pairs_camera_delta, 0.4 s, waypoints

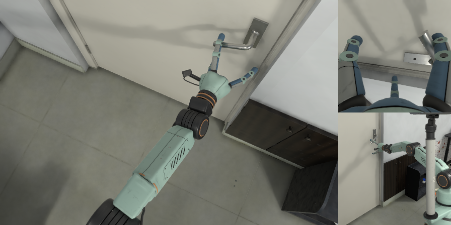R 185 -165 1070, 48 -78 39, 51 -11 -85, 142, tips 0 -82 147, 78 43 143, -71 41 147. Camera 1927, -1 -25 -97

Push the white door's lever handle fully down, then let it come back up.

position x=+19 y=+10 z=+19 rotation rx=-0.9 ry=+2.3 rz=+1.3 grip=-3 thumb thumb_x=+0 thumb_y=+0 thumb_z=+0 index index_x=-24 index_y=-10 index_z=+9 middle middle_x=+0 middle_y=+0 middle_z=+0
